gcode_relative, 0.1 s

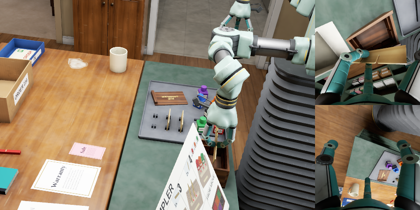R 380 -174 1021, 0 0 -100, 0 100 0, 142, tips 0 -82 147, 71 41 147, -71 41 147. L 368 496 932, -1 0 -100, 13 -99 0, 68, tips 0 112 126, 7 0 143, -7 0 143. Base. Camera 394 1377 1635, 15 -81 -56, -96 -25 10

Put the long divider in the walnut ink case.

T2 G91 G1 X-0.1 Y1.3 Z-2.5 A0.0 B0.0 C0.0 S65.3
